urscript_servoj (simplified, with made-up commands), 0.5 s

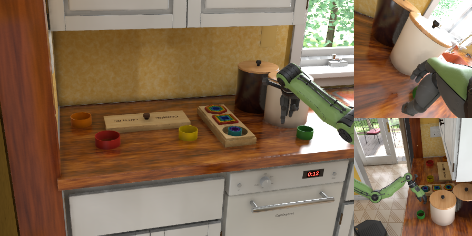R joints 38 41 72 -97 59, 539 -573 90, 0 0 -100, 15 -99 0, 63, tips 15 8 125, 24 85 126, 6 86 126, -10 40 66. Torso joints 750. Base. Camera 2 884 710, 54 -75 -39, -80 -59 2
servoj([0.6584, 0.7197, 1.2559, -1.6858, 1.0379])
rq_move(88)
set_thumb([0.015, 0.008, 0.125])
set_index([0.024, 0.085, 0.126])
set_middle([0.006, 0.086, 0.126])
set_ring([-0.010, 0.040, 0.066])
set_torso([0.750])
set_base([0.000, 0.000, 0.0000])

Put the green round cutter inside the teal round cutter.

servoj([0.6622, 0.7168, 1.2542, -1.6869, 1.0365])
set_base([0.000, 0.000, -0.1097])
